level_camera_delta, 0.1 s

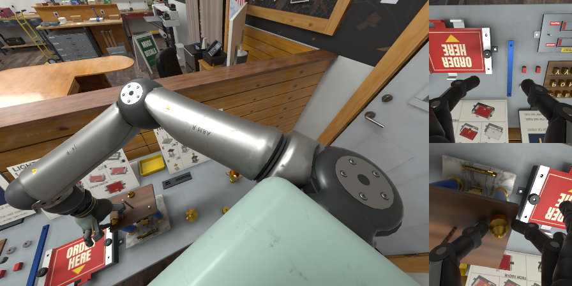R -374 590 135, 0 100 0, -74 0 -67, 29, tips 0 -25 145, 23 81 143, 0 22 147, -23 81 144. L -673 525 -39, 0 100 0, -94 0 -34, 55, tips 0 37 144, 23 -102 129, 0 -36 147, -23 -103 129. Base. Camera 787, 0 75 66, 100 0 0

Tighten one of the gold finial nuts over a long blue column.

R501500499500445500502t500499500i500506497m500501500r500506497 L500500500500500500501t500500500i500501500m500500500r500501500 B500500500
